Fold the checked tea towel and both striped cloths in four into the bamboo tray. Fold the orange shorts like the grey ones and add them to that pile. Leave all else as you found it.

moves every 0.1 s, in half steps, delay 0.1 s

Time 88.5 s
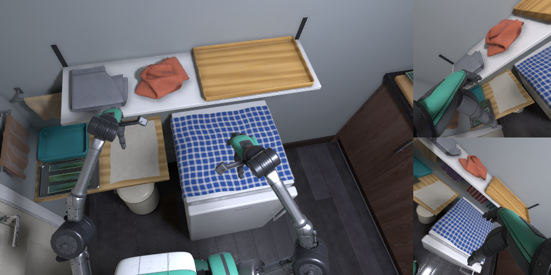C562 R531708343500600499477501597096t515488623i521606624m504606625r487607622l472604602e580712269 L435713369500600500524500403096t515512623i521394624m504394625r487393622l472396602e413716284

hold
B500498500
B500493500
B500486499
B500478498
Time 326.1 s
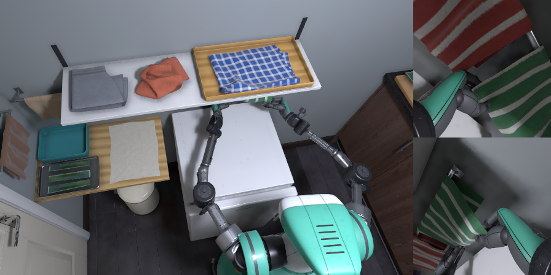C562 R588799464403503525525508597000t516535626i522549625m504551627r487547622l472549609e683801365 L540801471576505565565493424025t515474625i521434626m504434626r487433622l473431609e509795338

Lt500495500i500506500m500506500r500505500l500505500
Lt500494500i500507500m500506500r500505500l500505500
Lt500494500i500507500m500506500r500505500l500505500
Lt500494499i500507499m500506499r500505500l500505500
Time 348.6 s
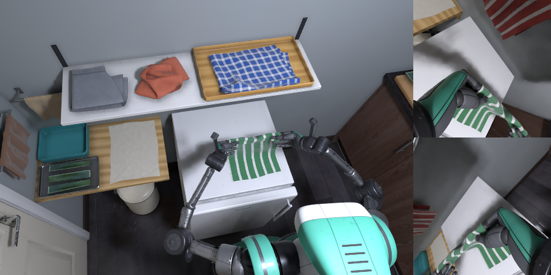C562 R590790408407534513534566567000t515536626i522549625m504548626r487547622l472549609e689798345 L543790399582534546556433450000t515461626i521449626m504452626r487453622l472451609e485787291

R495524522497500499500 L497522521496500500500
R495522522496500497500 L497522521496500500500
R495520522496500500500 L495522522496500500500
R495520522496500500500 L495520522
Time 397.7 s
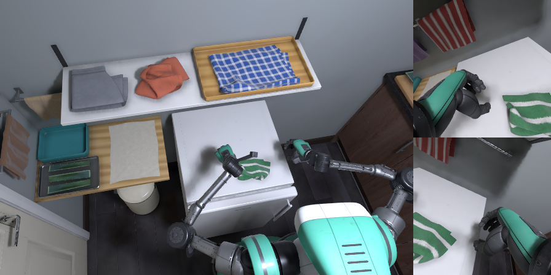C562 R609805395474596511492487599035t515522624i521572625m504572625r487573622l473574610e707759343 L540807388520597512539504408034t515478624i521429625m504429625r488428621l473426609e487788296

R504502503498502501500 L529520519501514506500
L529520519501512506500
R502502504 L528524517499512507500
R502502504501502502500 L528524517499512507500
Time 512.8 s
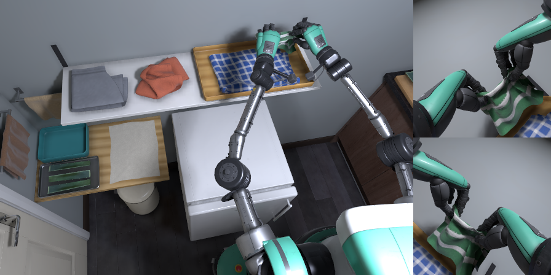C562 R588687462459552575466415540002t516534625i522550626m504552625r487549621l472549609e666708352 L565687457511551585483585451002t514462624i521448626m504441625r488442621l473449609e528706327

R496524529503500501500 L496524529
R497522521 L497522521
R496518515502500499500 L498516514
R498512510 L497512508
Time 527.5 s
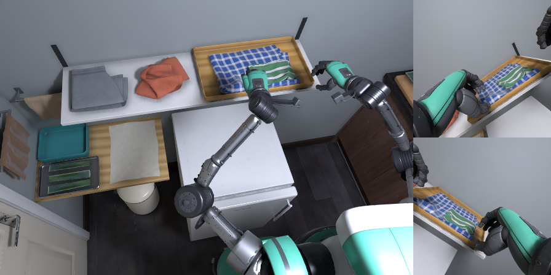C562 R604693412477590537474458587030t515525624i521570625m504570625r487570622l472572609e681715348 L550692402508590542507542409029t515475624i521431625m504431625r488430621l473428609e499708309

R499510498495502518500t500499500i500499500m501500500 L488510497502496481500
R501512497494504525500m500501500 L484514494503496474500
R501514497493506528500i500501501m500501501 L479516493504494471500
R501518497492506530500e518530487 L479516493503494470500
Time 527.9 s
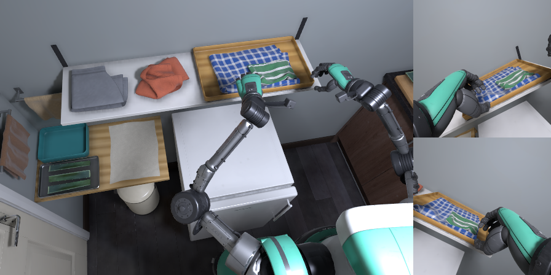C562 R604695412465587534483458589029t515525624i521569625m504569625r487570622l472572609e683719347 L547695401521587545517542411030t515476624i521430625m504431625r488430621l473428609e496712305

R503518496492506530500 L481516493503494470500
R504518498491506531500 L480518494503494470500
R502518499491504531500 L480518494505494469500e480522463
R501518497492504530500 L480518494504494467500
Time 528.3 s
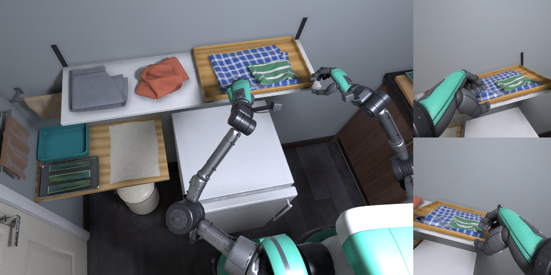C562 R603698411447579531496461592030t515525624i521569626m504570626r487570622l472572609e686726344 L544698400537580548530539413030t515476624i521430625m504431625r488430621l473428609e492718299

R501518497492506529500 L479518493502494468500
R501518497492506529500 L480520492503496470500
R501520497492506530500 L481520493503494470500
R501520497492506530500 L481520493503494470500
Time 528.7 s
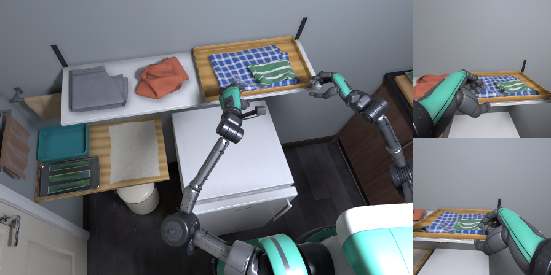C562 R603702411433568529507467594030t515525624i521569626m504570626r487570622l472572609e688734340 L540702398552568552542533415030t515476624i521430625m504431625r488430621l473428609e489723291

R501518497492506530500 L480518494503494470500
R500518496492504530500 L481518493505494469500
R500520496492504530500 L481520493505494469500
R501520497492506529500 L481520493503494470500
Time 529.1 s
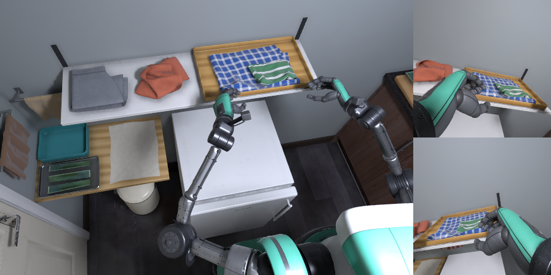C562 R603705410420553529518475595030t515525624i521569626m504570626r487570622l472572609e689743335 L536705397563553556552525418030t515476624i521430625m504431625r488430621l473428609e487728284

R499520498490506529500 L481520493503494470500
R499520498491506531500 L481520493503494470500
R498520496492506530500 L481520493503494470500e495512467
R498520496492506530500 L481520493505494469500
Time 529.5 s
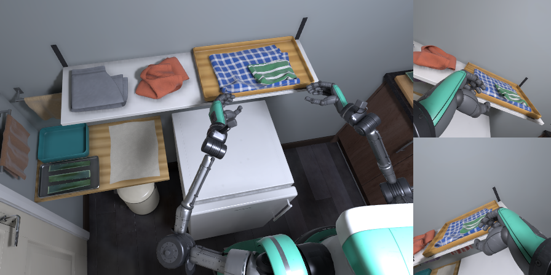C562 R602709409412536530526486595030t515525624i521569626m504570626r487570622l472572609e687751330 L533709396571537560560514421030t515476624i521430625m504431625r488430621l473428609e486732277

R500520496492506530500 L483520493504494467500
R500520496492506530500 L483520493502494468500
R498518496492506529500e483532468 L484520494503496470500
R497516499492504526500 L487518495503496474500
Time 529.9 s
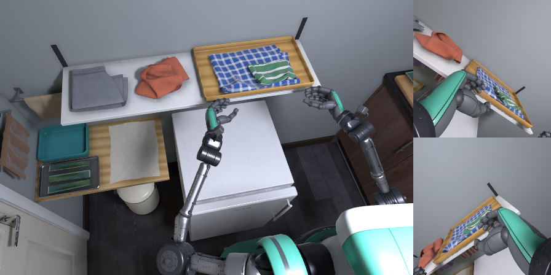C562 R602713409407518532532498595030t515525624i521569626m504570626r487570622l472572609e683759323 L529712395574518564565502424030t515476624i521430625m504431625r488430621l473428609e486736271

R499514498495504522500 L488514497503496479500
R499512498497502517500 L492510497503496483500
R499508498496502511500 L495508498501498488500
L497504499499498494500
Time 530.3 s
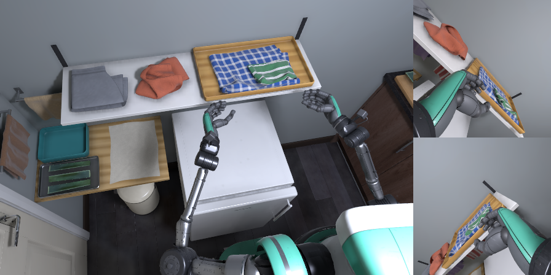C562 R602715408406506534534506594030t515525624i521569626m504570626r487570622l472572609e680765317 L527715394575506566567494426030t515476624i521430625m504431625r488430621l473428609e488741267

hold
hold
hold
R500500500501500502500
B500502500
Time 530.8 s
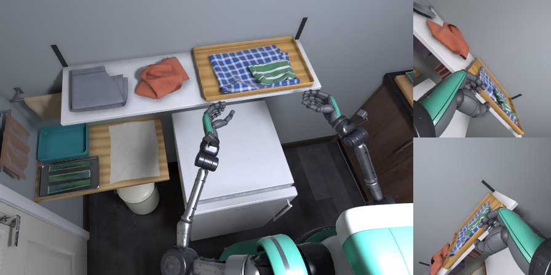C562 R602715408406505534534507594030t515525624i521569626m504570626r487570622l472572609e679765316 L527715394574505567567492426030t515476624i521430625m504431625r488430621l473428609e489742267

R500500500500500500500 B500509500
L499500498 B500520500
B500530500
B500539500
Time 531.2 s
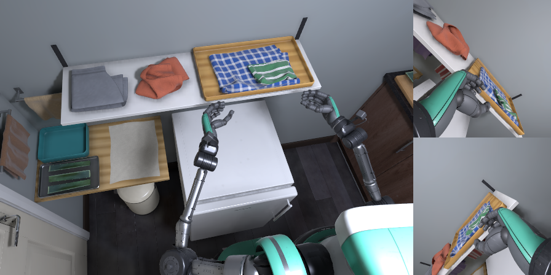C562 R600715408406504534534508594030t515525624i521569626m504570626r487570622l472572609e675765316 L525715394574505567567492426030t515476624i521430625m504431625r488430621l473428609e485742266

B500545500
B500550500
B500551500
B500550500
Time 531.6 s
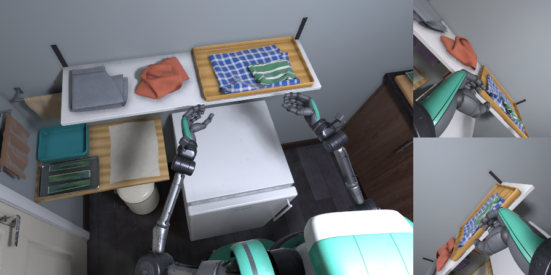C562 R580715404406504534534507594030t515525624i521569626m504570626r487570622l472572609e657765312 L505715390574505567567492426030t515476624i521430625m504431625r488430621l473428609e468742263

B500547500
B500543500
B500536500
B500527500
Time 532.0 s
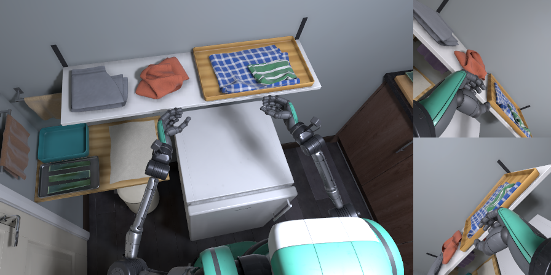C562 R560715400406504534534507594030t515525624i521569626m504570626r487570622l472572609e638765308 L485715386574505567567492426030t515476624i521430625m504431625r488430621l473428609e448742259

B500517500
hold
hold
hold
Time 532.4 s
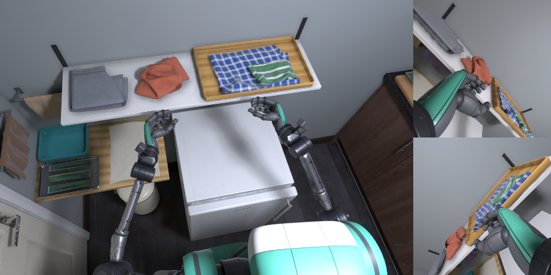C562 R551715399406505534534507594030t515525624i521569626m504570626r487570622l472572609e630765307 L477715384574504567567492426030t515476624i521430625m504431625r488430621l473428609e440742257

hold
hold
hold
hold
